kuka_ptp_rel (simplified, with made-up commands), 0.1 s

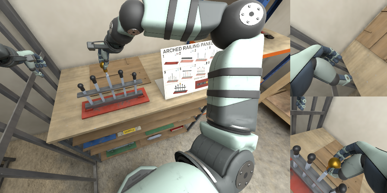R joints 141 30 60 98 50 -9 -9, 563 -88 283, 7 33 -94, 100 -2 7, 26, tips 13 19 105, 18 57 105, 4 57 105, -10 52 102. L joints 144 5 10 74 0 -26 -10, 672 147 272, 14 -8 -99, -97 20 -15, 46, tips 13 -10 104, 18 -68 105, 3 -68 105, -11 -69 102. Torso joints 698. Base. Head -30 52. Camera 121 -38 574, 54 -31 -78, -50 -86 0

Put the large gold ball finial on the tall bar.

R: PTP_REL {A1 -0.04, A2 -0.09, A3 -0.14, A4 0.62, A5 0.12, A6 0.99, A7 0.61}
R: GRIP(11.4)
